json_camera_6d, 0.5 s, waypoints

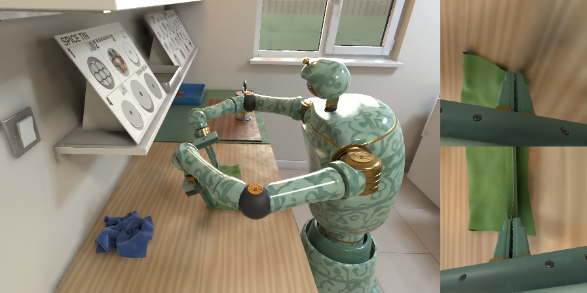R -26 66 1244, 37 93 -2, -93 37 1, 2. L -30 203 993, 39 81 43, -92 33 20, 2. Base. Camera 676, 2 -88 -47
{"right": {"position": [-0.026, 0.066, 1.244], "rotation": [-0.013, -0.012, -1.000, -0.929, 0.370, 0.007], "gripper": 0.002}, "left": {"position": [-0.030, 0.203, 0.993], "rotation": [-0.017, 0.478, -0.878, -0.921, 0.334, 0.200], "gripper": 0.002}, "base": [0.000, 0.000, 0.000]}

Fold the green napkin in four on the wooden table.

{"right": {"position": [-0.027, 0.068, 1.247], "rotation": [-0.011, -0.005, -1.000, -0.928, 0.372, 0.009], "gripper": 0.002}, "left": {"position": [-0.031, 0.206, 0.995], "rotation": [-0.017, 0.474, -0.880, -0.920, 0.337, 0.200], "gripper": 0.002}, "base": [0.000, 0.000, 0.000]}
